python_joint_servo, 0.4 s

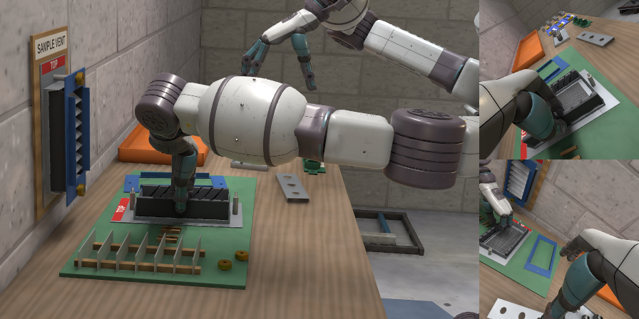R joints 146 35 -79 112 77 -96 75, 700 -17 258, 0 0 -100, 100 0 0, 119, tips 21 -14 152, 30 130 154, 6 130 155. L joints -49 139 88 61 129 -81 -73, 888 259 54, 0 -3 -100, 1 100 -3, 4, tips 21 -46 153, 29 -70 154, 6 -69 154. Torso joints 269. Base. Camera 757 1595 512, 1 -96 -26, -100 -3 5
right.servo_j([2.548, 0.602, -1.376, 1.947, 1.341, -1.678, 1.308])
right.gripper.move(0.119)
right.move_thumb(0.021, -0.014, 0.152)
right.move_index(0.030, 0.130, 0.154)
right.move_middle(0.006, 0.130, 0.155)
left.servo_j([-0.849, 2.427, 1.544, 1.061, 2.256, -1.408, -1.269])
left.gripper.move(0.004)
left.move_thumb(0.021, -0.046, 0.153)
left.move_index(0.029, -0.070, 0.154)
left.move_middle(0.006, -0.069, 0.154)
torso.move(0.269)
base.move(0.000, 0.000, 0.000)

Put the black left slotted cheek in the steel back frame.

left.servo_j([-0.858, 2.426, 1.541, 1.064, 2.256, -1.398, -1.275])
left.gripper.move(0.000)
left.move_thumb(0.021, -0.062, 0.147)
left.move_index(0.029, -0.060, 0.150)
left.move_middle(0.006, -0.062, 0.151)
